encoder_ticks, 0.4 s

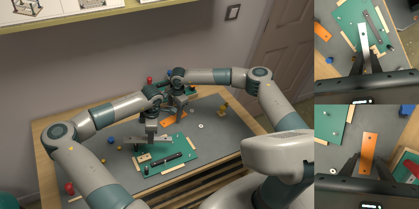R joints 88 24 -101 77 -89 78 -49, 701 -140 44, -1 0 -100, 98 20 -1, 60. L joints 90 25 -89 108 -90 91 -30, 549 61 133, 0 1 -100, -92 39 1, 21. Torso joints 677. Base. Camera -33 321 1014, 62 -30 -72, -41 -91 3
3054,2321,898,2927,1040,2939,1496,60,3069,2331,1031,3279,1022,3083,1712,21,677,0,0,2048

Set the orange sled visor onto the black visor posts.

3053,2320,896,2927,1034,2936,1497,60,3009,2250,998,3213,956,3045,1986,14,677,0,0,2048
